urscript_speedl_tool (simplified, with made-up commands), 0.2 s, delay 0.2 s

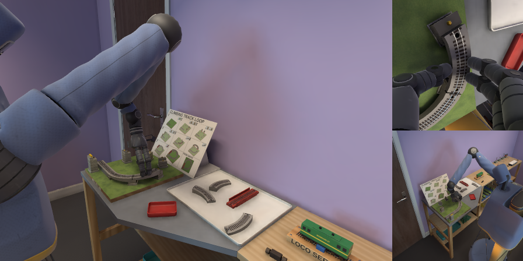R -231 502 982, 22 91 -35, 39 -41 -82, 24, tips 0 -21 175, 15 25 178, -15 25 178. Camera 566, 1 29 96, 100 -2 0

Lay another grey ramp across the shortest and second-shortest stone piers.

speedl(in_tool([0.017, 0.060, -0.082, 0.08, 0.05, -0.02]), a=5)
rq_move(182)
set_thumb([0.000, -0.042, 0.004])
set_index([0.000, 0.027, 0.000])
set_middle([0.000, 0.027, -0.001])
